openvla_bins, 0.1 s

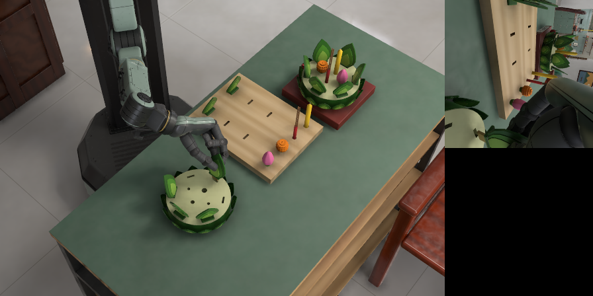R -16 37 1651, 54 83 11, 67 -51 54, 3, tips 20 42 149, 32 63 151, 9 65 150, -14 52 68. Base. Camera 1480, -1 -58 -81

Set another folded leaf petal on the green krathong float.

128 128 129 128 127 129 0 128 128 128 128 128 128 128 128 128 128 128 128 128 128 128
